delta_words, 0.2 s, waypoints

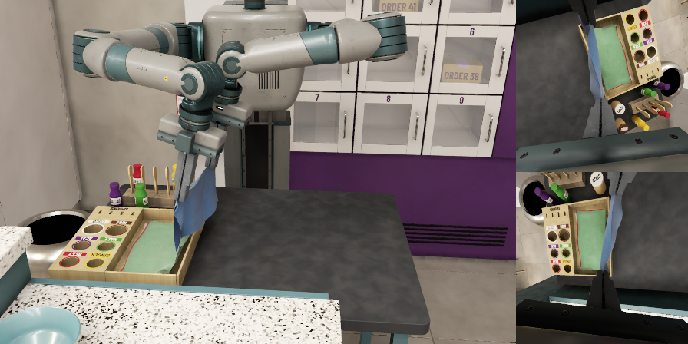R -168 524 1045, -23 97 7, 93 24 -28, 2. L -115 522 1211, -22 97 7, -93 -23 29, 2. Base. Camera 731, 0 41 91, 100 1 0

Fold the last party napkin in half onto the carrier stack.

R left 34 up 1 away 2 ccw 6 tipleft 2 close 2 L left 49 up 1 away 7 ccw 6 tipleft 2 close 2
